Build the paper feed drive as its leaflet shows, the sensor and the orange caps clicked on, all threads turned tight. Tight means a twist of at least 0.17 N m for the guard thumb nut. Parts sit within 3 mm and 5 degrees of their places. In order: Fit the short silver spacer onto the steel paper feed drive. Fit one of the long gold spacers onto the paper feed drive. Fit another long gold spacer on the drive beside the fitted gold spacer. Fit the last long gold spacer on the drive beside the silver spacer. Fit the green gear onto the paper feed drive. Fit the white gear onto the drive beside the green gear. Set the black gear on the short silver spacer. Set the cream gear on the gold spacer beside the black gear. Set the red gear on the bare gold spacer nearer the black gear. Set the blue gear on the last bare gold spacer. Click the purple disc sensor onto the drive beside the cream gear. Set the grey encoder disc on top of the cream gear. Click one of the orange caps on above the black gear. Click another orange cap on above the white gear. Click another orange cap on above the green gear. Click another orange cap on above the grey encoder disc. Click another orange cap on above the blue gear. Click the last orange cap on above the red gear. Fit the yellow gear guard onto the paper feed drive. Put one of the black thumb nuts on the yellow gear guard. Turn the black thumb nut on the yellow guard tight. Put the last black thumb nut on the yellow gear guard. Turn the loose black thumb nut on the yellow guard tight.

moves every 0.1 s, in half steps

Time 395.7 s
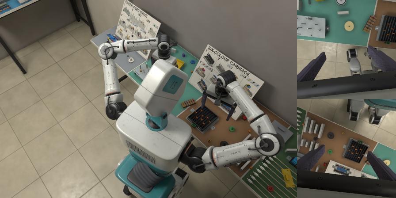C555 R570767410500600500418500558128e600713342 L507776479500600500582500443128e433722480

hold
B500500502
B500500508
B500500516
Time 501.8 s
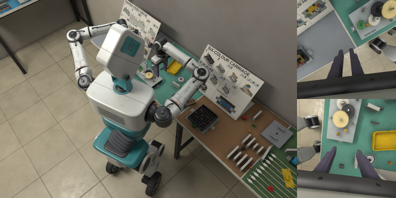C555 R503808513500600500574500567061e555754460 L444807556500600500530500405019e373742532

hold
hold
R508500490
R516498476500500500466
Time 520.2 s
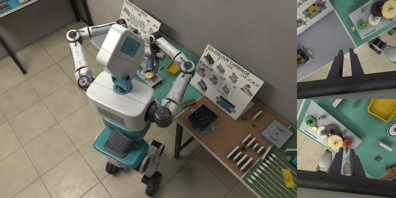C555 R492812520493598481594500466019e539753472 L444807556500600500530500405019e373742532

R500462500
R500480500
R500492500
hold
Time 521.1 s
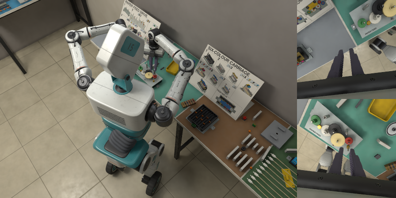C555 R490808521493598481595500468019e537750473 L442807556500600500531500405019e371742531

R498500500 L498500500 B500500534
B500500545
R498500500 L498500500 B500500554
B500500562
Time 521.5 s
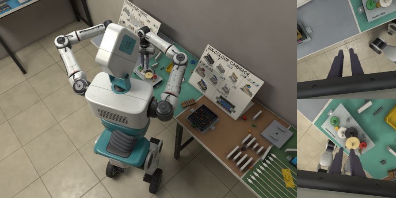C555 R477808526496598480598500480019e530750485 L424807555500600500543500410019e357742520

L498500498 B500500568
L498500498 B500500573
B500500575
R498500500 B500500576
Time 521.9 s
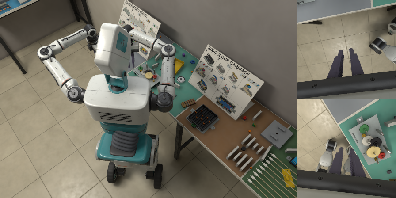C555 R453808531500598480600500502019e514750502 L395807547500600500562500422019e338742499

L500500500 B500500575
B500500572
B500500567
B500500560
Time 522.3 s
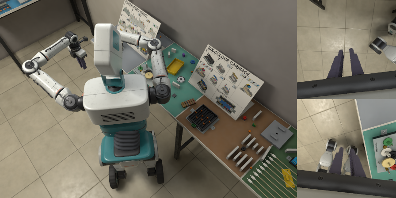C555 R425808530506598480596500527019e494750515 L366807531500600500579500439019e323742473

B500500551
R502500502 B500500542
L502500502 B500500532
B500500520
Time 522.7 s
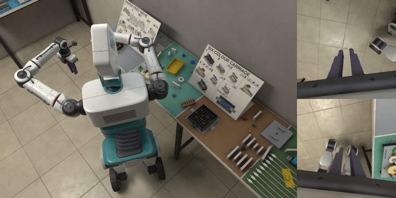C555 R413808527508598481592500538019e481750521 L354807521500600500586500449019e317742456

R502500500 L502500502 B500500508
L502500502
hold
hold
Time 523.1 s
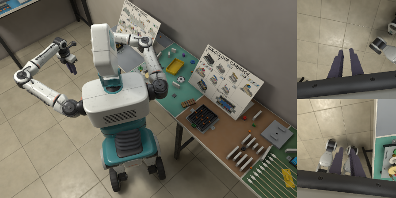C555 R413808527508598481592500539019e480750522 L354807521500600500586500450019e317742455

R500500500
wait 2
R511500502
R528498507500498500508
R552498514500490500500
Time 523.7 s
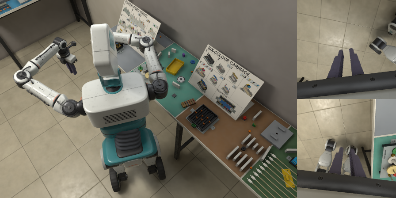C555 R414808527508598481592500539019e483750523 L353807521500600500586500450019e317742455

R573500520502478502500
R588500523502470502500e581484506
R595500524502466502500e584476499
R597498523502464502500e585492497
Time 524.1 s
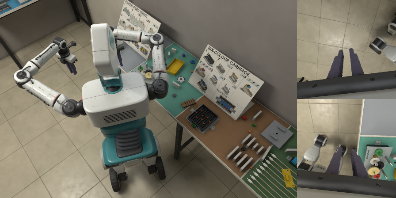C555 R431808532509598485584500555027e500748524 L353807521500600500586500450019e317742455

R595500526502464502500e584502493
R595500526502464502500e582506490
R595500524502464502500
R595500524502464502500
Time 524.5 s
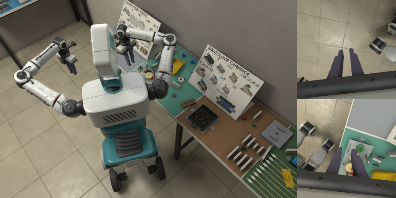C555 R455808538511599491563501578027e519749522 L353807521500600500586500450019e317742455

R595500526502464502500
R595500526502464502500
R595500524502464502500
R595500524500464502500
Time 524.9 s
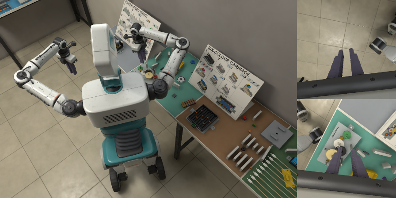C555 R476808543510599496539500592027e537752515 L353807521500600500586500450019e317742455

R595500524500464502500
R595500524500464502500
R595500524500464502500e556508456
R593500526500464502500e552508455
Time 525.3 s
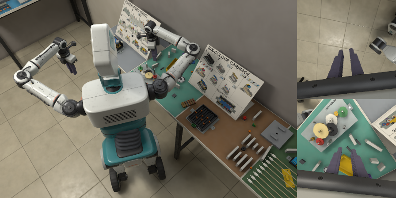C555 R497808549508600498512501599027e551755506 L353807521500600500586500450019e317742455

R593500524501464504500e546510456
R595500524500464502500e539508460
R595500524500464502500
R593500524500464502500
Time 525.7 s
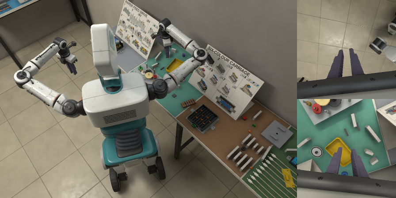C555 R518808554505600501485500599027e560757497 L353807521500600500586500450019e317742455

R594500522500464502500
R595500524498464502500
R593500524498464502500
R592502522498464502500
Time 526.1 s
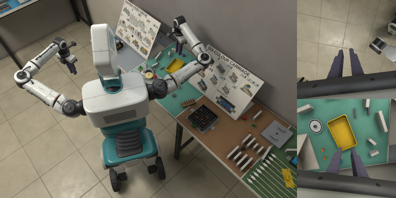C555 R539808560502600501458500591027e564759492 L353807521500600500586500450019e317742455

R594506522500464502500
R590522521500466502500
R579542519498470500500
R558560517500482498500
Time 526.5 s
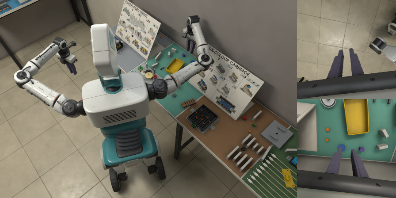C555 R558813564499600500437500578027e564760491 L353807521500600500586500450019e317742455

R535570511
R517558505502498498500
R505536503
R500516502
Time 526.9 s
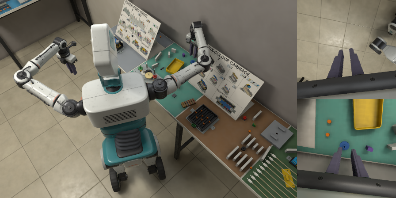C555 R563825566500600500435500576027e565763491 L353807521500600500586500450019e317742455

R500504500500500500500
hold
R498500500
R498502500
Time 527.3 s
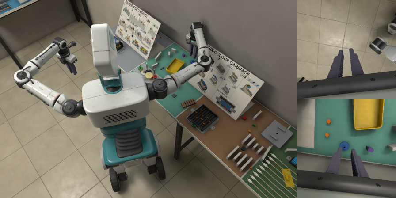C555 R563825566500600500435500576027e565763491 L353807521500600500586500450019e317742455

R504512497
R507524493
R508540490
R509550492
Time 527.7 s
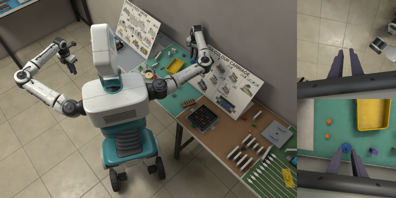C555 R565832564500600500435500576027e566764489 L353807521500600500586500450019e317742455

R505542495e503502495
R502526498
R500512500
hold
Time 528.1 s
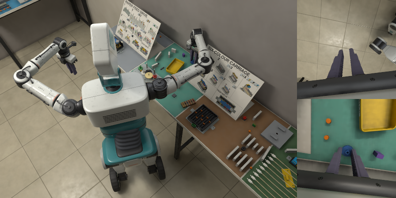C555 R565837564500600500435500576027e566765489 L353807521500600500586500450019e317741455

hold
R500498500500500500473
hold
R500500500
hold
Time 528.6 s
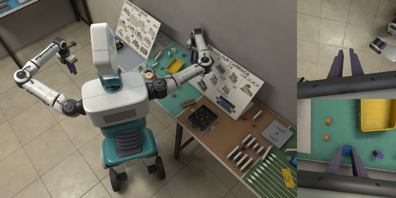C555 R565837564500600500435500576017e566765489 L353807521500600500586500450019e317741455

hold
hold
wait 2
R500486500
R500470500
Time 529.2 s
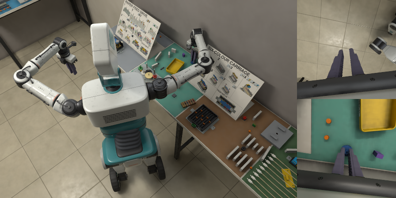C555 R565836564500600500435500576011e566765489 L353807521500600500586500450019e317741455

R498442500
R495418497
R481406487
R465410477
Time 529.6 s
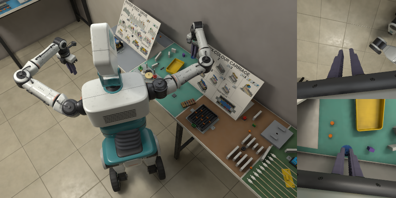C555 R563820563500600500435500576011e566761488 L353807521500600500586500450019e317741455

R443432460
R423456450
R411478442
R408496439
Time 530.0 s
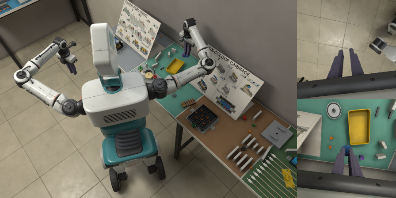C555 R548809553501600501435500576011e569760483 L353807521500600500586500450019e317741455

R406502439
R404502440
R406502439
R406502439
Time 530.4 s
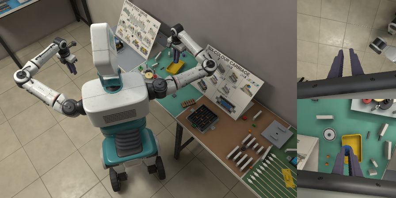C555 R528808539501600501435500576011e570761481 L353807521500600500586500450019e317741455

R404502440
R404504438e488488521 Le502500500
R404504438
R406502439
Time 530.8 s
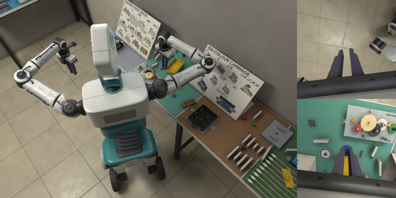C555 R507809526501600501435500576011e568759486 L353807521500600500586500450019e317741455

R411504444
R420508449
R442512463
R465512478
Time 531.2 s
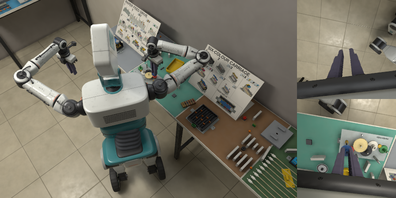C555 R491810515501600501435500576011e561757495 L353807521500600500586500450019e317741455

R486508491
hold
hold
hold
R502502500
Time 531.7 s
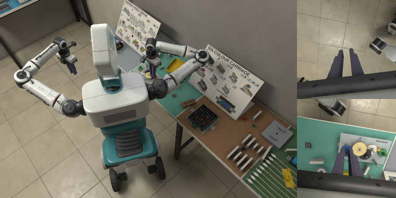C555 R489811514500600500435500576011e561757496 L353807521500600500586500450019e317741455

R506506499
R506514499
R502524500
R500528500
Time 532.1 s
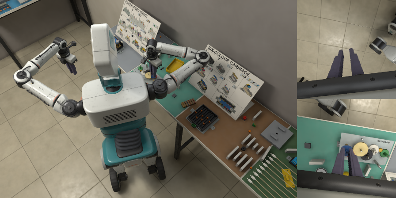C555 R490813514500600500435500576011e562758495 L353807521500600500586500450019e317741455

R500526500
R500520500
R500514500
R500510500
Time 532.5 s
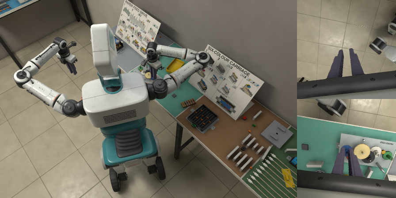C555 R490819514500600500435500576011e562760494 L353807521500600500586500450019e317741455

R500510500
hold
hold
hold
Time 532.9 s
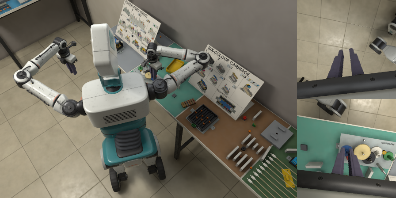C555 R490820514500600500435500576011e562760494 L353807521500600500586500450019e317741455

R500512498e502496498
R500522498
R498522500
R498518500500500500510
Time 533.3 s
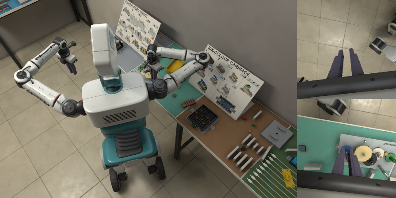C555 R490823514500600500434500576011e562760494 L353807521500600500586500450019e317741455

R498510500500500500507
hold
R500502500
hold
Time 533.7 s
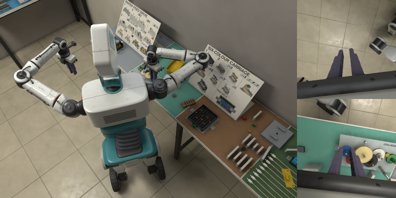C555 R490825514500600500435501576021e562761494 L353807521500600500586500450019e317741455

hold
hold
hold
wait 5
R502490502
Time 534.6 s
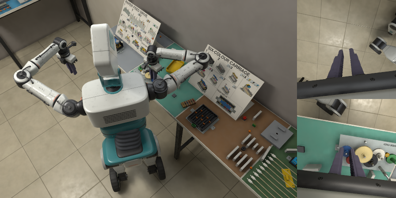C555 R490825514500600500435501576018e562761494 L353807521500600500586500450019e317741455

R505476503500500500516
R513456514
R526442527
R542448549500502500500
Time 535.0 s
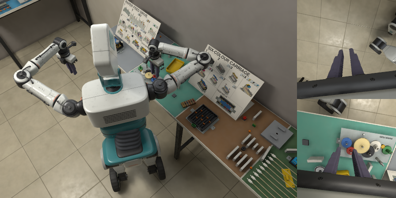C555 R494814518500600500435500576034e563759492 L353807521500600500586500450019e317741455

R558466564500506500500
R566484572500508500500
R568494576502506500500
R569500578502506498500
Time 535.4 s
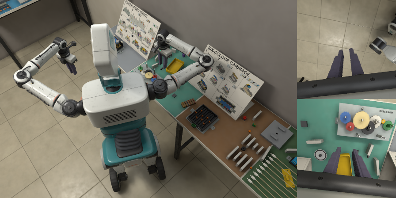C555 R509811535499600500439500579034e566759489 L353807521500600500586500450019e317741455

R569500578502506498500
R569500578502506498500
R569502578502506498500e492494512
R569502578502506498500e487492519
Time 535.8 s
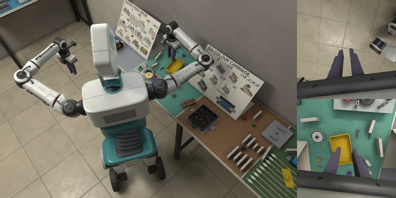C555 R524811552499600499442500582034e565759490 L353807521500600500586500450019e317741455

R569500578502506500500e484490522
R567502578502506500500e479496529
R567502578502508498500e471496538
R566516576502508498500
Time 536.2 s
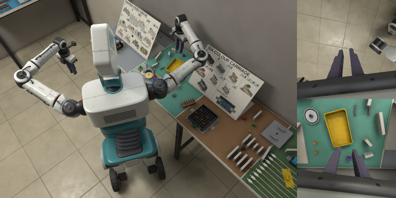C555 R539812568499600499447501585034e560758497 L353807521500600500586500450019e317741455

R562530573504506497500
R548548556
R532560538
R517550521
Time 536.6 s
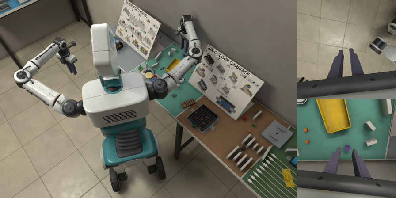C555 R548822579499600499449500586034e553760504 L353807521500600500586500450019e317741455

R504534509
R500516502
hold
R500502500
